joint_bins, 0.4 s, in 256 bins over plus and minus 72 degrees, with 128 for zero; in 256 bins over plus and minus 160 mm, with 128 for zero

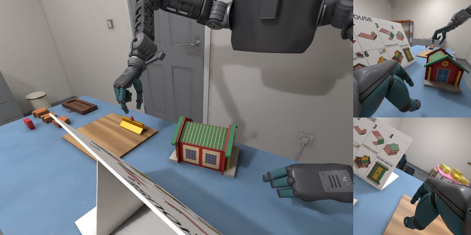R joints 122 49 -145 103 53 -28 85, 627 -272 136, 13 14 -98, 99 -2 13, 21, tips 15 22 124, 15 73 126, 6 43 74, -10 40 66. L joints 49 30 -38 52 106 -76 -40, 617 189 60, -35 -53 -77, -67 72 -19, 22, tips 15 -21 124, 16 -73 126, 6 -43 74, -10 -40 66. Torso joints 341. Base. Camera 979 186 397, -69 -53 -48, -59 81 -5

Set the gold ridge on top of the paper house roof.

114 144 142 127 136 113 96 58 128 128 128 128 128 128 128 128 128 128 128 128 139 129 119 123 115 128 136 55 128 128 128 128 128 128 128 128 128 128 128 128 128 128 128 128
